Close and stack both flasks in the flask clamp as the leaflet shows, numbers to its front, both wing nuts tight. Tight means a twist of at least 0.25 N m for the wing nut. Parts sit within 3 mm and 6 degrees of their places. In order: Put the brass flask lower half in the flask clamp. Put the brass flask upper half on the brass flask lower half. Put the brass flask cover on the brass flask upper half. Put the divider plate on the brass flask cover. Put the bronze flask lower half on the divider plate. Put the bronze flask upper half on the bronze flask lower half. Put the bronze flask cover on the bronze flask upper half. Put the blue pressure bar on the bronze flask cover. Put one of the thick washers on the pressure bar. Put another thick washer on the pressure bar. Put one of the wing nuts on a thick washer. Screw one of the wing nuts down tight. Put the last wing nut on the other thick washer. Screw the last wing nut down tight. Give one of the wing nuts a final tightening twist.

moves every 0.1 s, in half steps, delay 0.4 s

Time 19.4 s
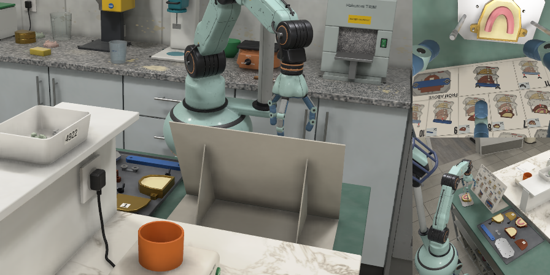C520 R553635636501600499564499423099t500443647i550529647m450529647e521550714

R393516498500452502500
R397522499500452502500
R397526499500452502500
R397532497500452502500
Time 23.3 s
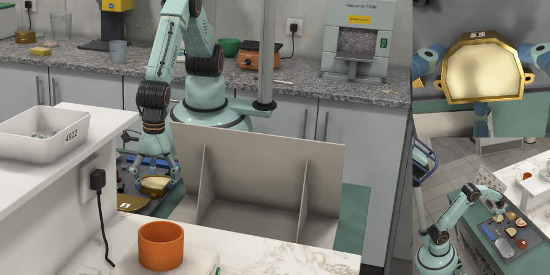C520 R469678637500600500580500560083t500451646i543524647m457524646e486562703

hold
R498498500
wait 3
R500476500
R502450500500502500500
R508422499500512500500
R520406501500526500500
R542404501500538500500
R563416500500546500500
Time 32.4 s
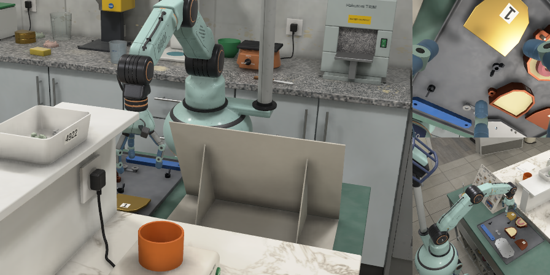C520 R456660616500600501404500529100t500442646i550529647m450529647e481574695

R502510498
hold
hold
hold
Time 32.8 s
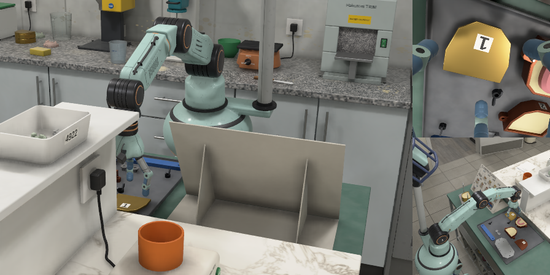C520 R453671609500600500415499553100t500442646i550529647m450529647e479586689

hold
R500512500
R500524500500502500500
R500532500
R500532500
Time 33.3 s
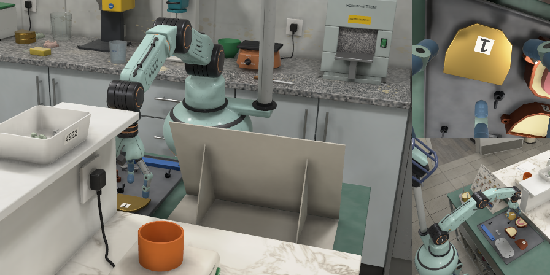C520 R453671609500600500415500553100t500442646i550529647m450529647e479586689

R502532500
R502528500
R500516500
hold
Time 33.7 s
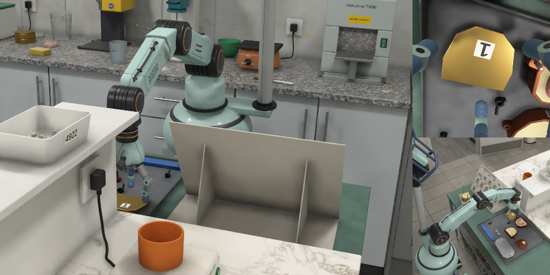C520 R453675609500600500416500554100t500442646i550529647m450529647e479588689

hold
Rt500506500i496498500m504497500
Rt500513500i490495500m510494500
Ri490495500m510494500
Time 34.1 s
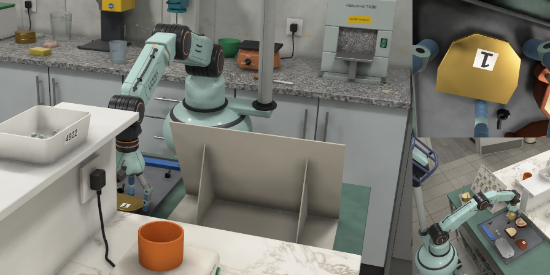C520 R453681609500600500416500554100t500442646i550528647m450529647e478590688

Rt500507500i490494500m510494500
Rt500499500i495497499m506497499
Rt500509499i484491497m517490497
Rt500519497i474485493m528484493
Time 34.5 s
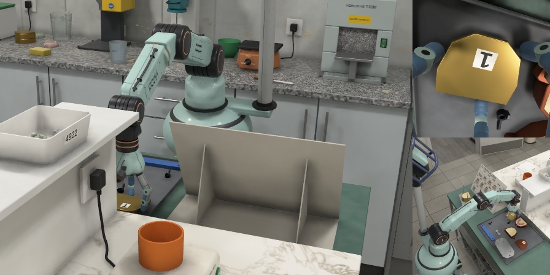C520 R453681609500600500416500554086t500450647i544526647m455526647e478590688

Rt500521496i472485492m529484492
Ri472485493
hold
R500500500t500519497m529484492
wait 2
R500476500
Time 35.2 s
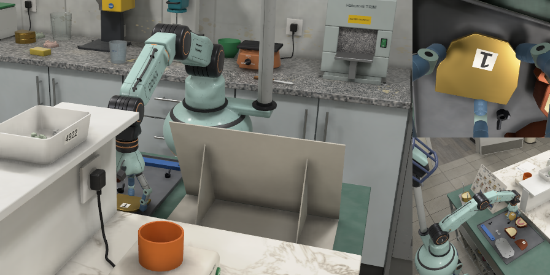C520 R453681609500600500416500554083t500451646i543524646m457524647e478590688

R502448500500496500500
R507416507500478502500
R515398521500458500500
R531404544500442500500
R546424566502432500500
R558442579502430500500
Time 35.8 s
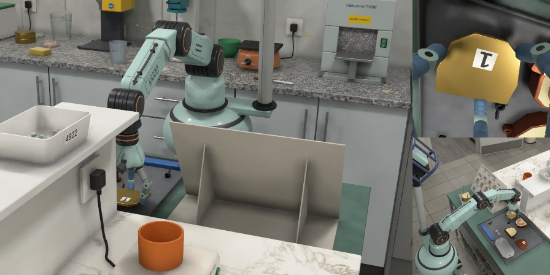C520 R454672610499600500412499548083t500450646i543524646m457524647e479585690

R564454581502432500500
R572460577502434500500
R580460568502434498500
R590460553502432498500
